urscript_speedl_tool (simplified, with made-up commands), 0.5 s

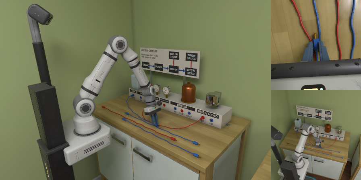R 105 632 1148, 17 96 -20, -75 0 -66, 14. Base. Camera 652, -2 32 95, 100 5 0

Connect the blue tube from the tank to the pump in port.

speedl(in_tool([-0.035, -0.024, -0.112, 0.09, 0.00, -0.34]), a=5)
rq_move(254)
set_base([0.000, 0.000, 0.000])
